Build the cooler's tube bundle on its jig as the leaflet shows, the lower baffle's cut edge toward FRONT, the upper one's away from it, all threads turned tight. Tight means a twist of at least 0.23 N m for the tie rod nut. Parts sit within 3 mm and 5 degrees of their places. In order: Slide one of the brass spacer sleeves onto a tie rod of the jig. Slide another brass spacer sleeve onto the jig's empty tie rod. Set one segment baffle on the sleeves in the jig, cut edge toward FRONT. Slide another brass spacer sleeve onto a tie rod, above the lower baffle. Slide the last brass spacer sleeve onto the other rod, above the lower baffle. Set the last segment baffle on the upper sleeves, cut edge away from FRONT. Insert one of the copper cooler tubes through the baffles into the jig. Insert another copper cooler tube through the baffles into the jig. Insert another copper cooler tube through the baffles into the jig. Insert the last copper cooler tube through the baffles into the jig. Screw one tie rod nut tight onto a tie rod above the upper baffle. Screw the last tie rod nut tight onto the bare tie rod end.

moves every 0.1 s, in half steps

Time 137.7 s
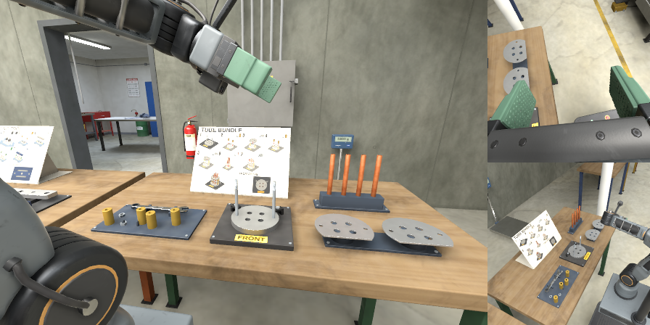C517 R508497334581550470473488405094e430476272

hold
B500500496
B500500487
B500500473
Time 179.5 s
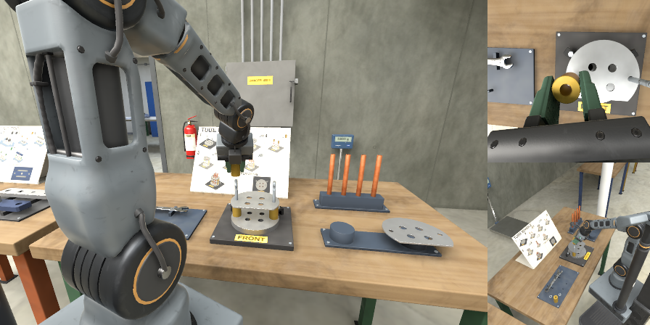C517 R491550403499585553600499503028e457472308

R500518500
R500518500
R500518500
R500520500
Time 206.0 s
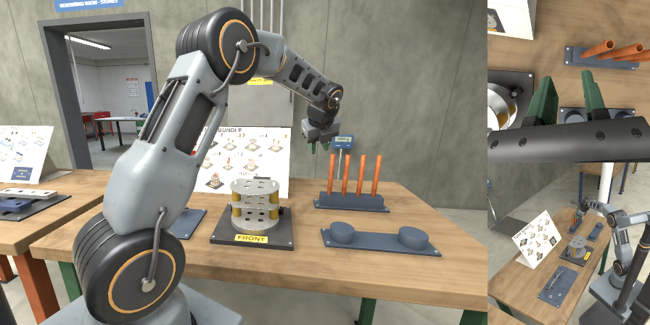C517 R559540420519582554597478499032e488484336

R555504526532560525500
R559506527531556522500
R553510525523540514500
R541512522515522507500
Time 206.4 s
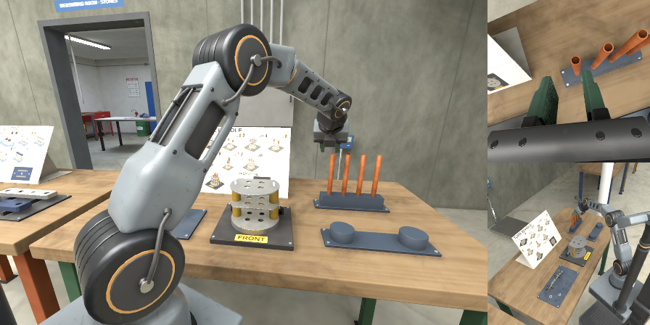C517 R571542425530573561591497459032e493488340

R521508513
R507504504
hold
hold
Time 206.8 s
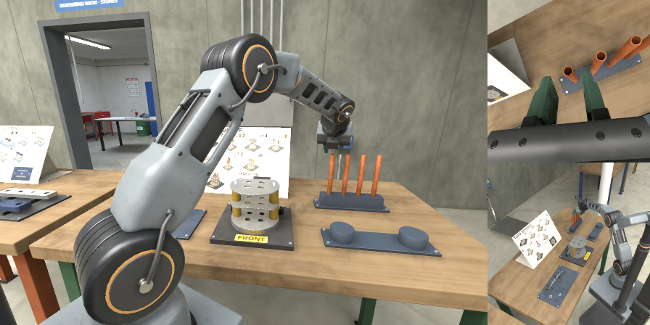C517 R574543427531572562590499456032e495490341

R503514509
R507530517
R509544524
R510546526
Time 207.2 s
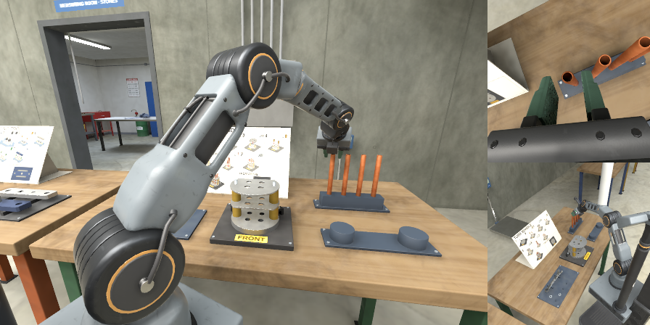C517 R575548430531572562590499457032e497493344

R509540524
R507532517
R504518508
hold
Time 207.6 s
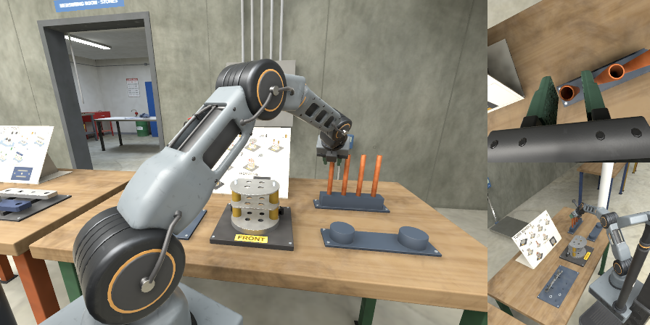C517 R577555433531572562590499457032e500497347

hold
hold
R500498500500500500468
hold
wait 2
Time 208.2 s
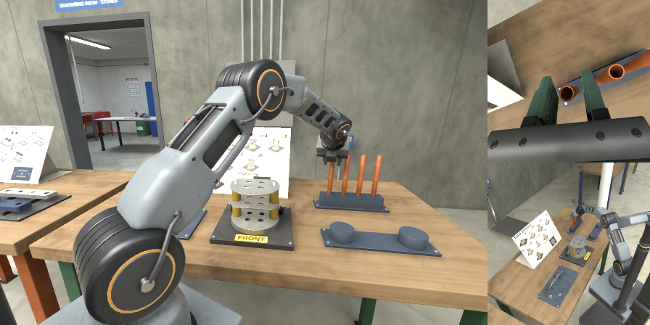C517 R577555433531572562590499457029e500497347

hold
hold
hold
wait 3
R500484500
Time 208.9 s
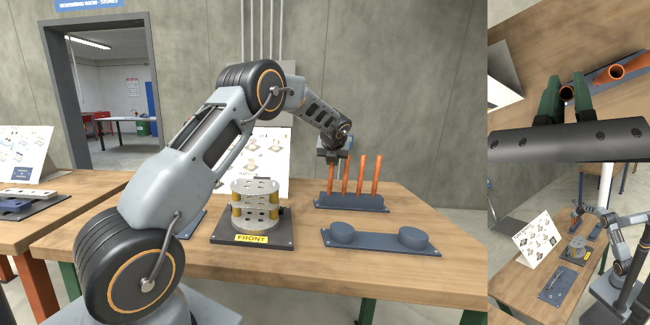C517 R577555433531572562590499457015e500497347

R500464500
R500436500
R495418496
R476408490500498500500
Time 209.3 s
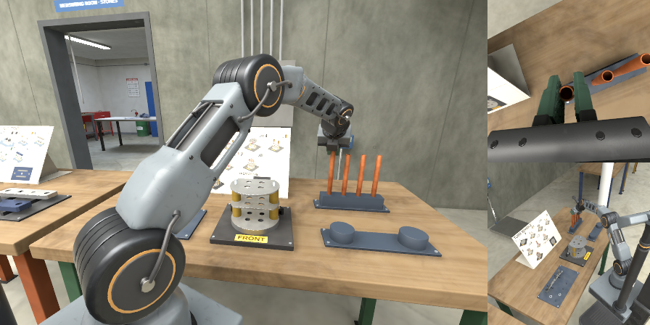C517 R576543433531572562590499457015e498495346

R451412482500492500500
R428426477500488500500
R411440470500484500500
R402454467500482500500
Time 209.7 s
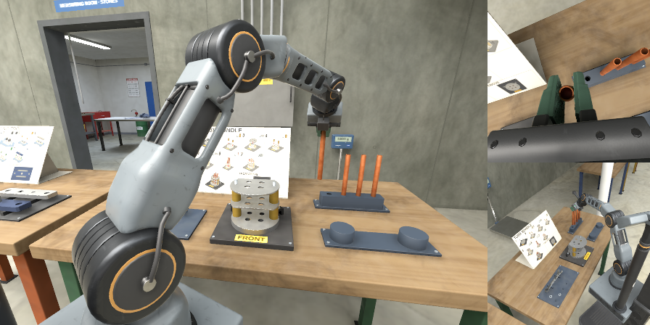C517 R562527429526572565593499464015e488484338

R398462465500482500500
R396468465500482500500
R396474465499482502500
R394478462499482502500
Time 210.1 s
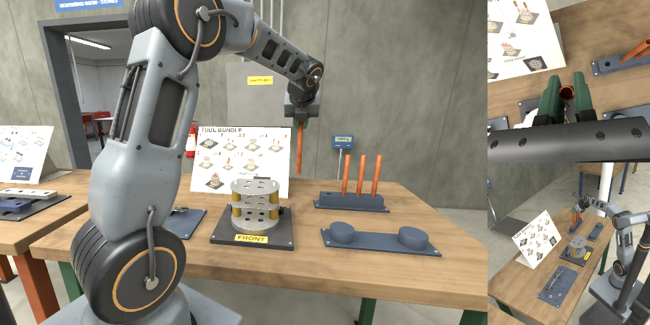C517 R541520422518572568597499475015e474476326

R393482462500482500500
R390484463500482500500
R394488464499482502500
R398494465499484502500
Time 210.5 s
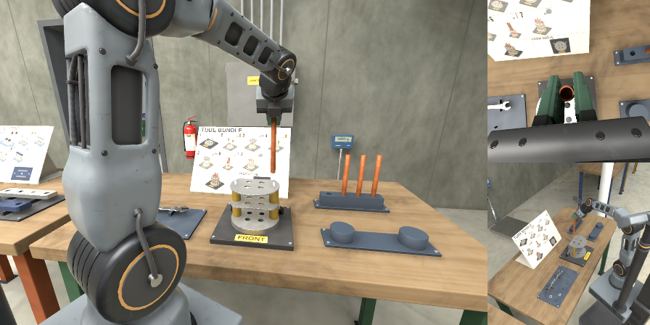C517 R518517414510571569599499488015e461472313

R404500465500486500500
R427506473
R453510483
R479510493
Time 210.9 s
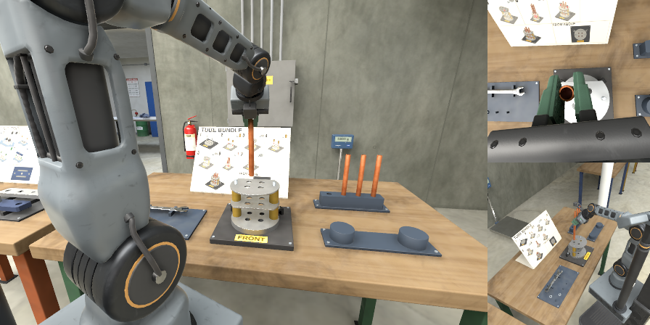C517 R503517409506571570600498494015e454472303

hold
hold
hold
R500506500
R500514500
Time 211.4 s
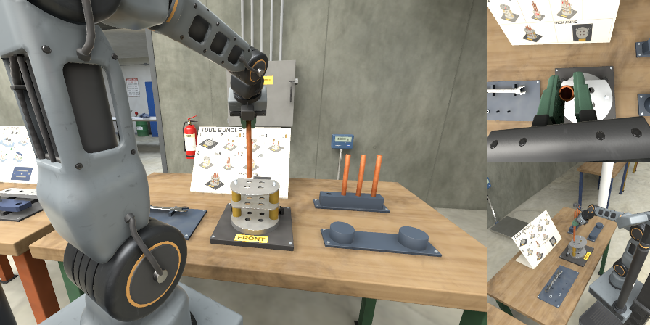C517 R502518409505571570600499494015e454472302

R500518500
R501518498
R501520498
R500522500
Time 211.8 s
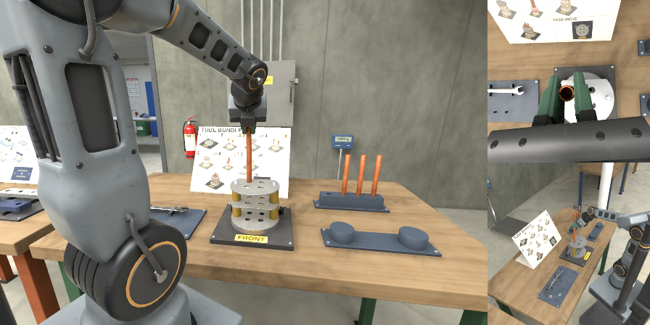C517 R502523408505571570600499494015e454472303

R500530500
R500538500
R500542500
R500544500
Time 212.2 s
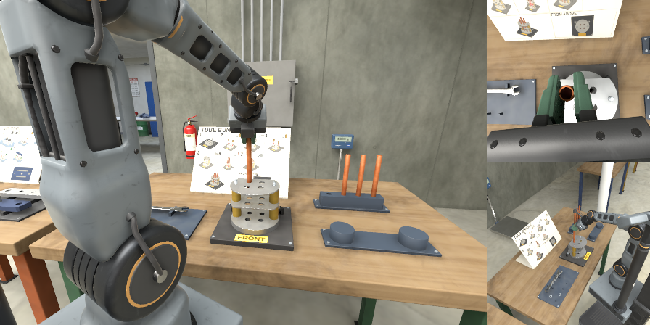C517 R502530409505571570600499494015e455472304

R501544498
R501544498
R501544498
R500544500
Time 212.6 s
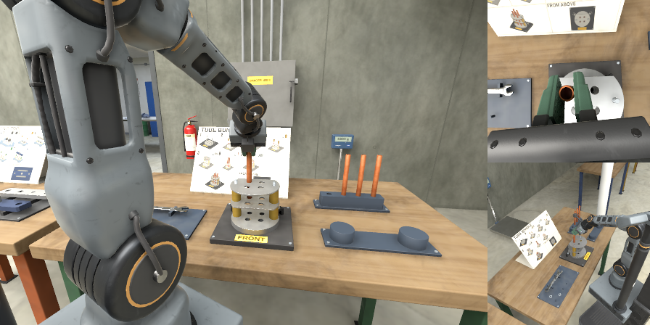C517 R502540408506572570600498494015e457472307

R500542500
R500542500
R500540500
R500534500
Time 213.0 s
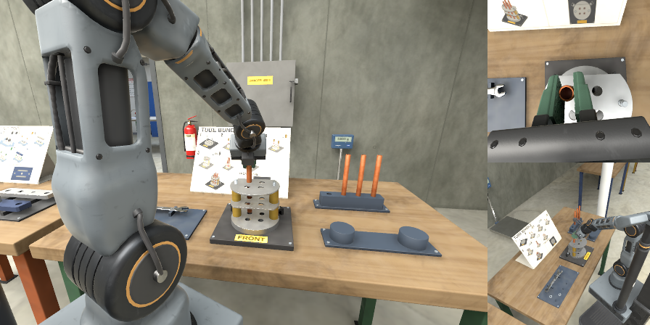C517 R502549408506572569600498494015e459472311

R501524498
R501516498
R501508498
hold
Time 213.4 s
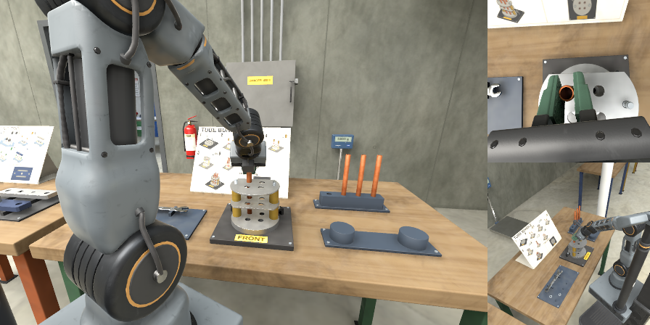C517 R502553408506572569600499494015e460472313

hold
R500502500498500499511
hold
hold
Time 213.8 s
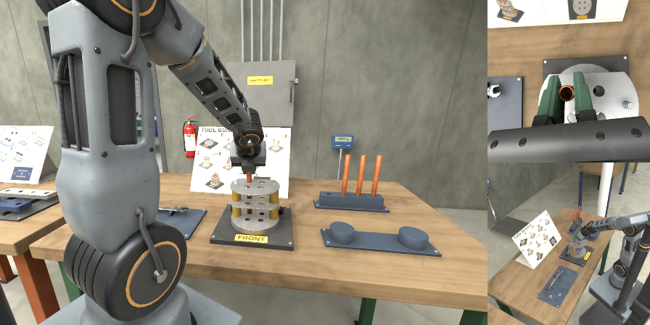C517 R502553408506572569600498494015e460472313

hold
hold
hold
hold
hold
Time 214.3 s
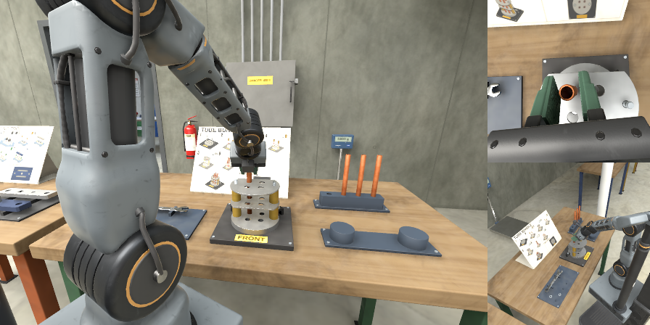C517 R502553408506572569600498494026e460472313

R501484492
R499466483
R505444472
R517432472500502500506
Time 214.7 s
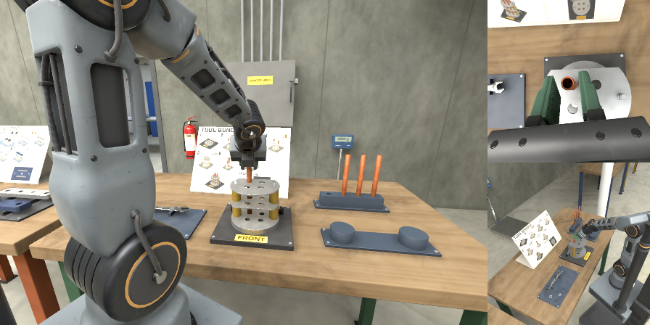C517 R502546405506572569600498494026e457472308

R550438482500508500500
R580450498499512502500
R603468514499516502500
R608482522500518500500
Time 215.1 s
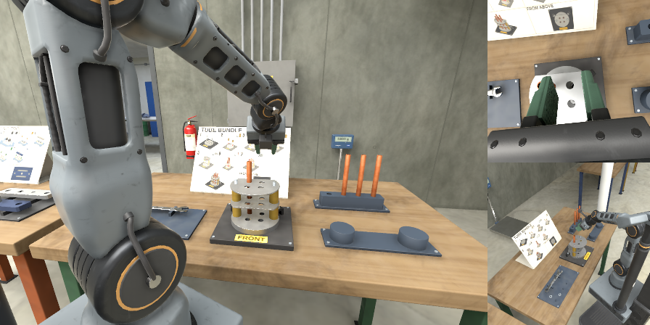C517 R517535404510572569599499486032e458472309

R611492527501518498500
R612498529501518498500
R613504534503520499500
R612506536503520499500
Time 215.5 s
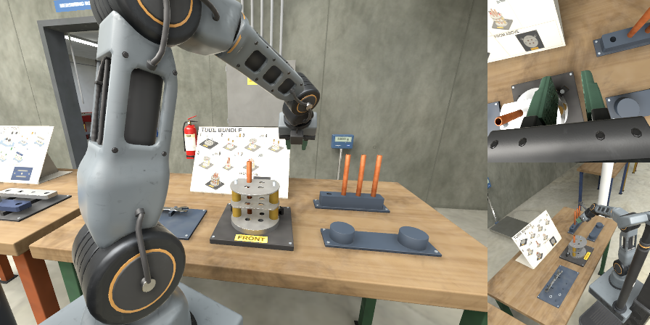C517 R540535409519572567596499473032e471474321

R611510535501520498500
R609512535501520498500
R607514538503520499500
R606516538503518499500
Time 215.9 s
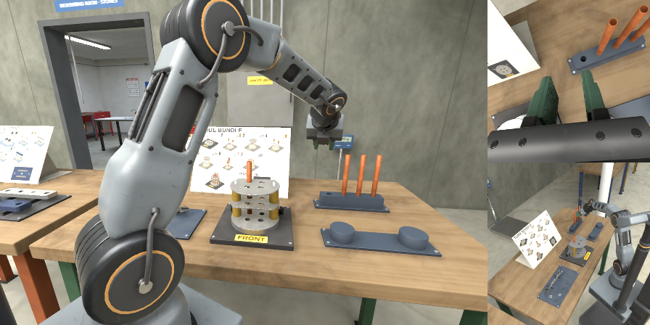C517 R564537416529571564592499460032e486481332

R603520539500516500500
R595522537500514500500
R570522531
R543518522
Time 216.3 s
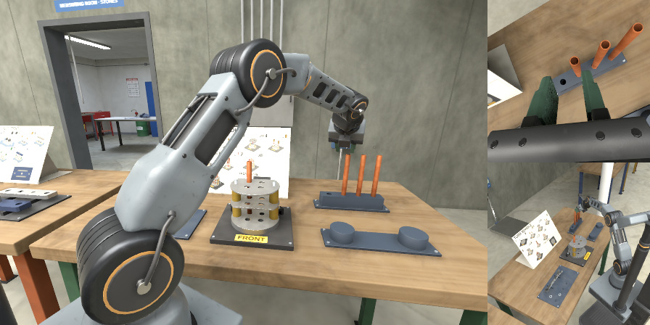C517 R583541423534572561588499452032e499493341

R519510512503502499500
R506504506
R499500502501500498500
hold
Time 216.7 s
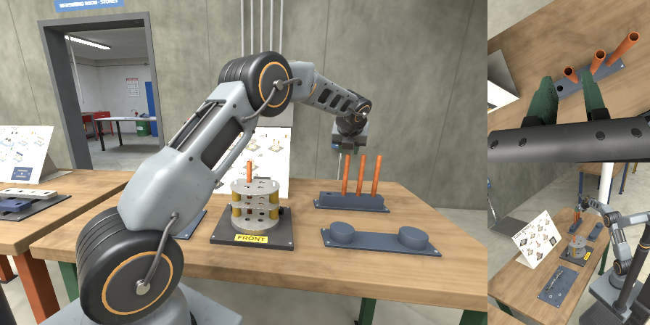C517 R586543425535571561587499451032e502495343

R499502502
R504514508
R510530516
R514544523
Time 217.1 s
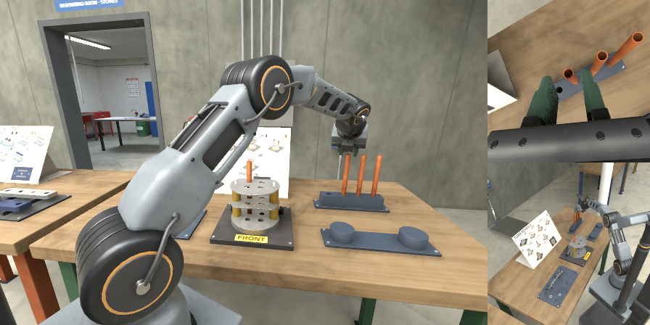C517 R586546426535571561587499451032e503497344

R513546525
R510542522
R509532518
R505516510
